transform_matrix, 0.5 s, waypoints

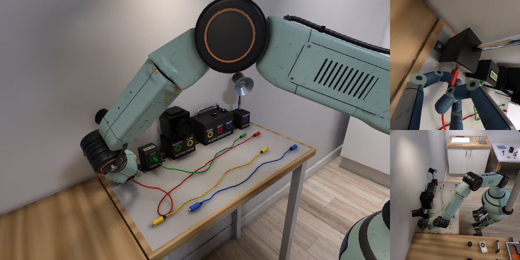R 590 322 51, 60 -32 -74, -5 -93 36, 15, tips 0 -15 139, -18 -11 95, -6 9 145. Base. Camera -32 488 494, 73 -51 -46, -60 -80 -6
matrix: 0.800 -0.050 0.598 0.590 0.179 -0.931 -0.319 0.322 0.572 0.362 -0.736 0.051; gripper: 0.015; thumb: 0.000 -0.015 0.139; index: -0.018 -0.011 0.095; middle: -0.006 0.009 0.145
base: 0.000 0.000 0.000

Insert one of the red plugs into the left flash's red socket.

matrix: 0.799 -0.052 0.599 0.598 0.179 -0.931 -0.319 0.320 0.574 0.362 -0.735 0.050; gripper: 0.001; thumb: 0.000 -0.003 0.132; index: -0.018 -0.010 0.095; middle: 0.001 -0.006 0.138
base: 0.001 0.000 -0.001
